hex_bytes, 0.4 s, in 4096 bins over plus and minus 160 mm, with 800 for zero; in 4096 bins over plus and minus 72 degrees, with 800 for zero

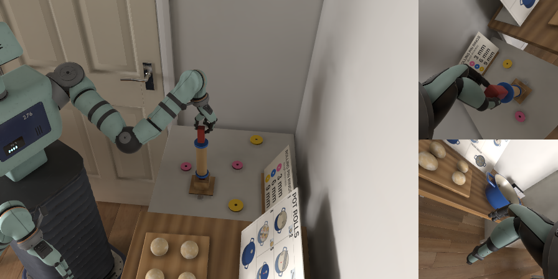R -422 1021 546, 0 100 0, 81 0 -59, 81, tips 13 -10 103, 18 89 104, 3 90 105. L -22 943 1050, -33 94 9, -91 -34 23, 13, tips 13 -20 104, 13 -55 105, 6 -37 54. Base. Camera 1262, 0 69 73, 100 0 0

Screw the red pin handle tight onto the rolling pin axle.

805802800800800800000800800800800800800800800800818811809805625D1DFE88008008008008008008017F97F2800800800
